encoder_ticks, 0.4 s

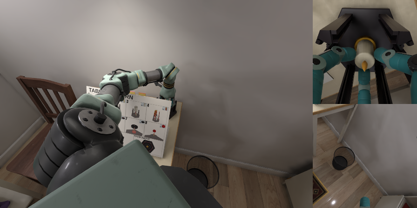R joints 17 61 17 128 -97 97 -142, 380 -261 417, 34 78 -52, 92 -39 2, 142, tips 0 -82 147, 71 41 147, -71 41 147. L joints 44 55 -50 70 -144 100 16, 486 498 67, -2 2 -100, 78 62 0, 27, tips 0 23 146, 19 -11 147, -17 -11 146. Torso joints 479. Base. Head 52 47. Camera 74 63 714, 41 54 -73, 79 -61 0
2238,2741,2243,3503,941,3147,432,142,0,-82,147,71,41,147,-71,41,147,2551,2677,1481,2848,406,3184,2228,27,0,23,146,19,-11,147,-17,-11,146,479,0,0,2048,2643,2583

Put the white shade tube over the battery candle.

2238,2741,2244,3504,941,3148,432,142,0,-82,147,71,41,147,-71,41,147,2643,2747,1462,2951,399,3325,2206,75,0,46,147,39,-23,146,-39,-23,147,479,0,0,2048,2643,2583
